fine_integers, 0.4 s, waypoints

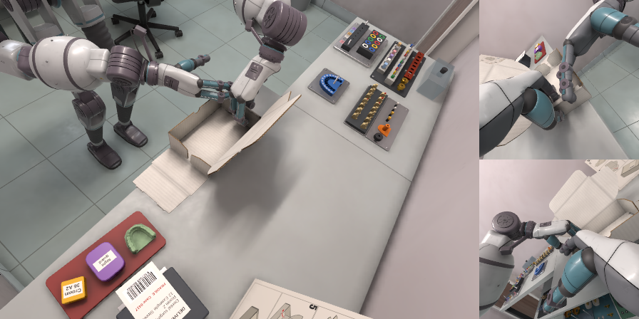R 593 50 932, 29 94 -17, 96 -29 2, 119, tips 21 -12 152, 30 128 154, 12 129 154. L 720 20 889, 17 5 -98, 2 100 5, 4, tips 22 -49 151, 30 -72 153, 6 -73 153. Base. Camera 926 -480 1498, -18 50 -85, 80 58 18
59284,5016,93237,-15673,-11812,-13375,11900,2147,-1233,15231,2979,12790,15383,1175,12906,15410,72029,2043,88929,338,29750,775,381,2186,-4867,15091,2985,-7250,15349,553,-7327,15319,0,0,0

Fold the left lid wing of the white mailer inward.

59284,5083,90514,-15743,-11668,-13169,11847,2160,-1151,15243,2975,12778,15386,526,12738,15449,72083,2047,88829,342,29758,795,0,2264,-6019,14708,2922,-6428,15068,608,-6844,15109,-3,3,1
